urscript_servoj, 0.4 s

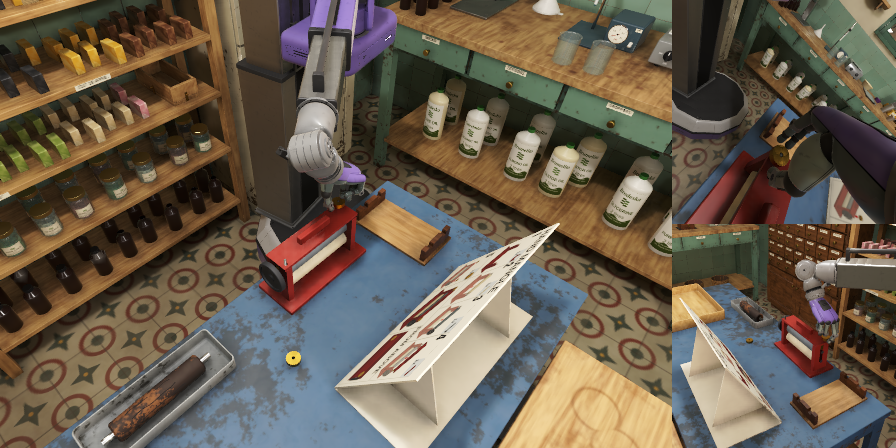R joints 64 85 210 20 -113 -143, 355 -511 145, 0 -3 -100, 12 99 -3, 37, tips 15 21 122, 23 74 123, 6 73 123, -8 31 78, -18 32 70. Torso joints 693. Base. Camera 738 -1162 852, -35 60 -72, 85 53 2
servoj([1.1100, 1.4776, 0.210, 0.3568, -1.9809, -2.4981])
rq_move(153)
set_thumb([0.015, 0.021, 0.122])
set_index([0.023, 0.074, 0.123])
set_middle([0.006, 0.073, 0.123])
set_ring([-0.008, 0.031, 0.078])
set_little([-0.018, 0.032, 0.070])
set_torso([0.693])
set_base([0.000, 0.000, 0.0000])

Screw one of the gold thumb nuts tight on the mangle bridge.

servoj([1.1095, 1.4773, 0.211, 0.3565, -1.9822, -2.4932])
rq_move(186)
set_thumb([0.015, 0.026, 0.122])
set_index([0.023, 0.065, 0.123])
set_middle([0.006, 0.068, 0.123])
set_little([-0.018, 0.033, 0.070])
set_base([0.000, 0.000, 0.0002])
